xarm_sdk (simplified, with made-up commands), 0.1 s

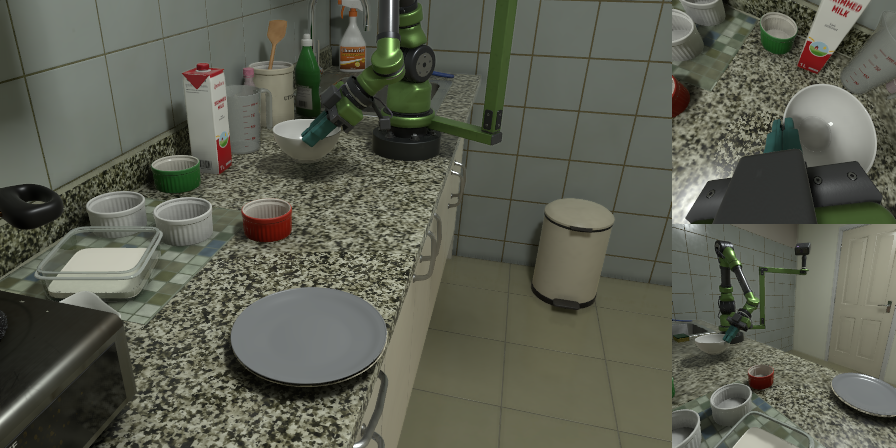R 321 6 105, 44 -57 -70, -53 -79 30, 5. Camera 1073 879 476, -62 -65 -45, -73 69 0
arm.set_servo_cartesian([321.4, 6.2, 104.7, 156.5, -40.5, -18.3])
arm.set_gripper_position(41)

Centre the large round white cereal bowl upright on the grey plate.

arm.set_servo_cartesian([334.7, 26.1, 131.6, 155.9, -40.3, -14.9])
arm.set_gripper_position(2)
